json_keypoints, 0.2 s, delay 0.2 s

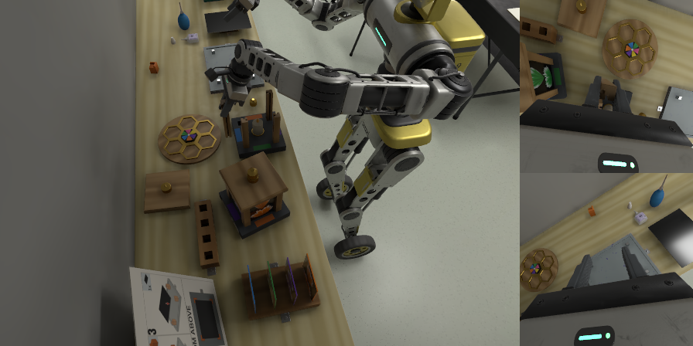R 469 -445 256, 67 -23 -71, -32 -95 0, 54. L 540 -12 220, 40 2 -91, 4 -100 0, 20. Base. Camera 543 707 972, -8 -53 -84, -99 16 -1
{"right": {"points": [389.0, -418.2, 341.3, 481.4, -410.1, 256.5, 457.3, -480.4, 256.2]}, "left": {"points": [491.4, -14.0, 329.3, 540.8, -31.8, 219.6, 539.2, 8.0, 219.6]}, "base": [0.0, 0.0, 0.000]}

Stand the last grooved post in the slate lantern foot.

{"right": {"points": [388.7, -421.1, 341.2, 481.3, -414.9, 256.5, 455.9, -484.7, 256.2]}, "left": {"points": [450.9, -98.4, 307.8, 499.7, -106.2, 198.0, 498.8, -86.2, 198.0]}}
